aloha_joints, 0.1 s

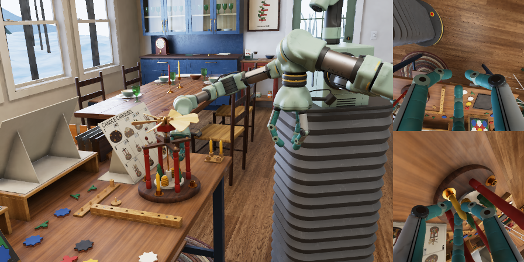R joints 65 36 -79 73 -106 67 116, 601 -160 98, 15 47 -87, 24 84 49, 18, tips 0 -23 147, 12 7 148, -13 7 148. L joints 108 86 -86 121 -129 136 92, 326 443 359, 1 0 -100, -27 96 -1, 30, tips 0 23 147, 20 -11 146, -20 -11 147. Torso joints 484. Base. Camera 646 1294 672, -8 -95 -30, -99 10 -3
[1.881, 1.503, -1.507, 2.118, -2.248, 2.375, 1.601, 0.21, 0.000, 0.023, 0.147, 0.020, -0.011, 0.146, -0.020, -0.011, 0.147, 1.132, 0.633, -1.375, 1.271, -1.856, 1.174, 2.029, 0.13, 0.000, -0.023, 0.147, 0.012, 0.007, 0.148, -0.013, 0.007, 0.148, 0.484, 0.000, 0.000, 0.000]

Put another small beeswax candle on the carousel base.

[1.881, 1.502, -1.507, 2.118, -2.248, 2.375, 1.601, 0.21, 0.000, 0.024, 0.147, 0.021, -0.012, 0.147, -0.020, -0.011, 0.147, 1.131, 0.632, -1.375, 1.270, -1.856, 1.173, 2.028, 0.03, 0.000, -0.023, 0.147, 0.010, 0.006, 0.147, -0.010, 0.006, 0.147, 0.484, 0.000, 0.000, 0.000]
